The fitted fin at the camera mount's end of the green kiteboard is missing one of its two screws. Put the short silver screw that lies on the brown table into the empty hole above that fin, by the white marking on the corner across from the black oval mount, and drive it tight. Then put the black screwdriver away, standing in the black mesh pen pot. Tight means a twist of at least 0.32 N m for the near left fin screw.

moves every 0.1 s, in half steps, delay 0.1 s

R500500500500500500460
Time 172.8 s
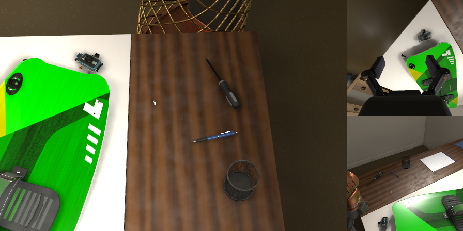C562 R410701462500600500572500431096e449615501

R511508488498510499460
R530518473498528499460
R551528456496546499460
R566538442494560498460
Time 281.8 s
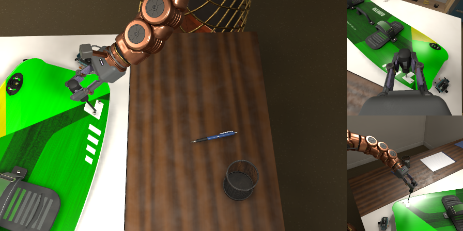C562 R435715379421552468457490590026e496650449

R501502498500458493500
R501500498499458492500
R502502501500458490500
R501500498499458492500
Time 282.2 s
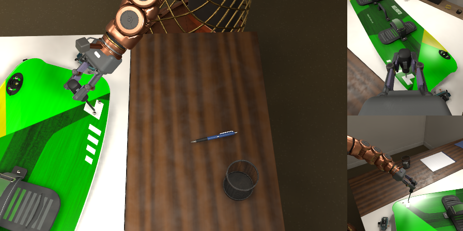C562 R435715379435554446433493574026e483642459

R503500500499458492500
R500500500500458493500
R502502501499456494500
R504502501498456493500
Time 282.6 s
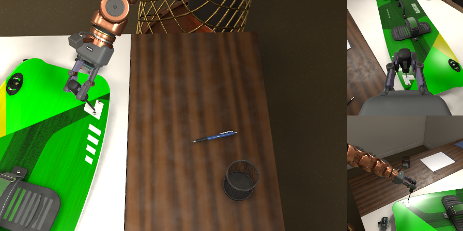C562 R435715379455556430415496552026e468639468

R503500500498458493500
R503498500498458493500
R502500501498458493500
R499502504499458494500
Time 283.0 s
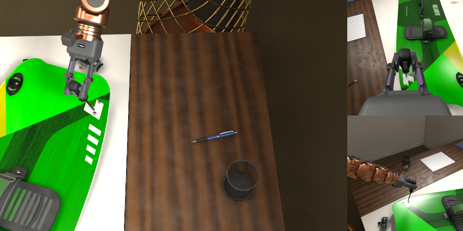C562 R436715378480557420403501525026e454643477

R502504504499458494500e469530514
R503502502498458493500e473522500
R501496498496460495500e475516486
R503498500496458495500e473516480
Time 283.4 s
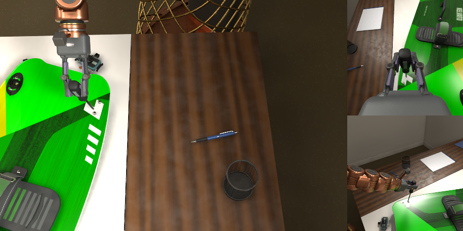C562 R436715379506557418400505496026e447648480

R502498501496458495500
R503500500498458493500
R504500501496462495500e482540464
R504502501498474496500
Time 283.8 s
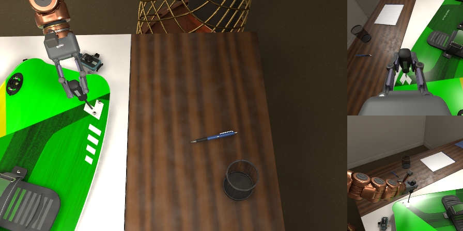C562 R436715379532555423406508467026e443653474

hold
hold
hold
hold
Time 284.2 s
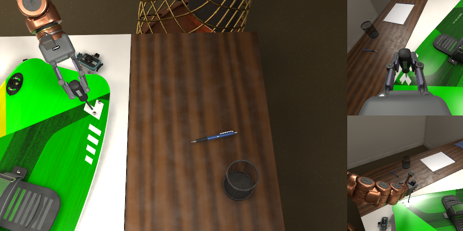C562 R437715379541554426410510457026e441657471

hold
hold
R503500500
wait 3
R503502492
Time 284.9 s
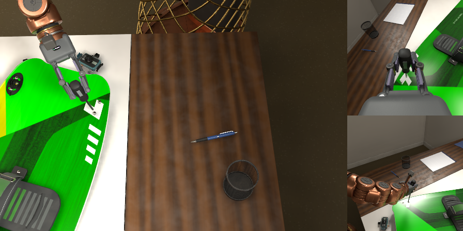C562 R437715379541554426410510457026e441657471

R505502486
R504502488
hold
hold
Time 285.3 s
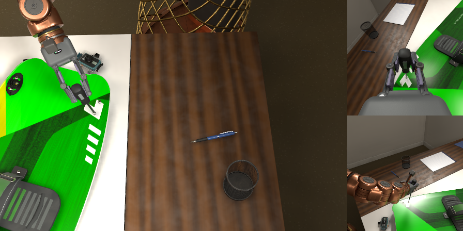C562 R438716377541554427410510457026e442658469

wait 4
R499500502
hold
R499498502
hold
hold
R500502500
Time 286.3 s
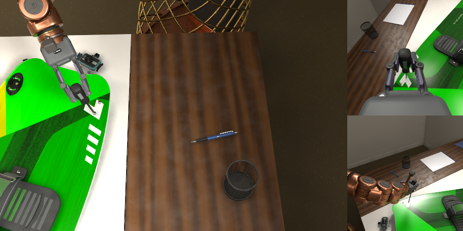C562 R438716377541554426410510457026e442658469

hold
R500504500
R499506502
R499506502
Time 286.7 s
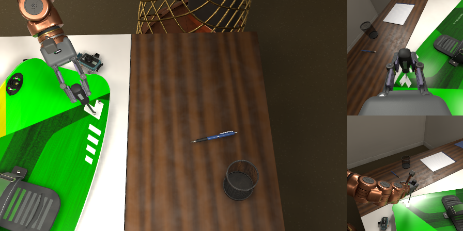C562 R438716377541554426410510457026e442658469

hold
R500504500
hold
hold
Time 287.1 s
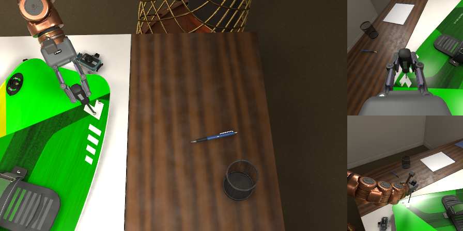C562 R438717377541553426410510457026e442659469

hold
R501502498
R502502497
R501502498
R499502502
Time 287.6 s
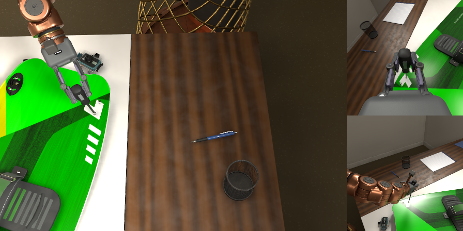C562 R438717377541554427410510457026e442658469

hold
hold
R500504500
hold
hold
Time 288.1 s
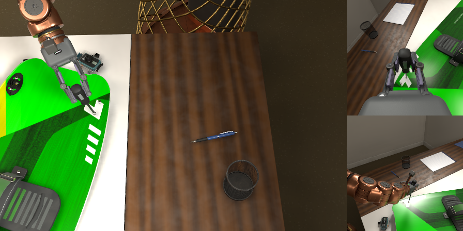C562 R438717377541554426410510457026e442658469

hold
R499502502
R498502503
hold
R500504500
R501504498
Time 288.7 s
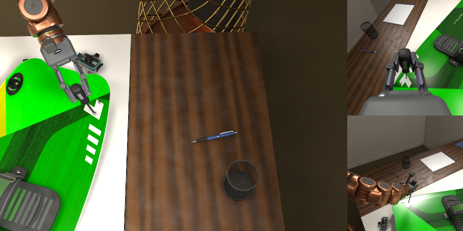C562 R438717377541553426410510457026e441659469

hold
hold
R501504498
R502504497
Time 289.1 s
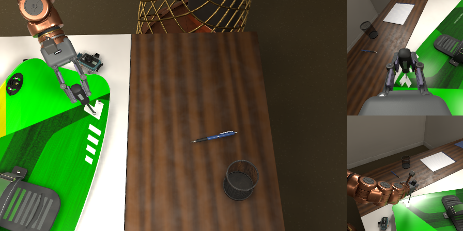C562 R438717377541554426410510457026e442658469

R501504498
R499502502
hold
hold
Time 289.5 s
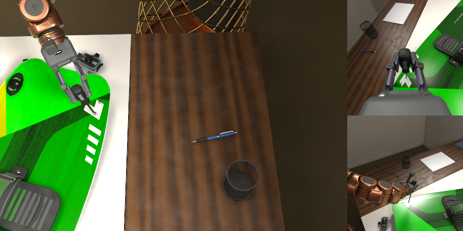C562 R438717377541554427410510457026e442658469

hold
R500498500
R500494500
hold
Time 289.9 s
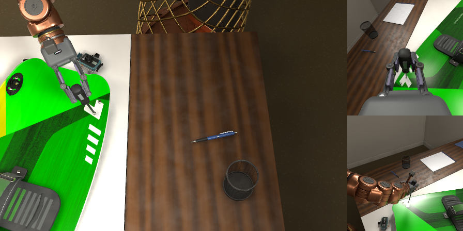C562 R438716377541554426410510457026e442658469

R500496500
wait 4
R499500502
R499504502
R499508502
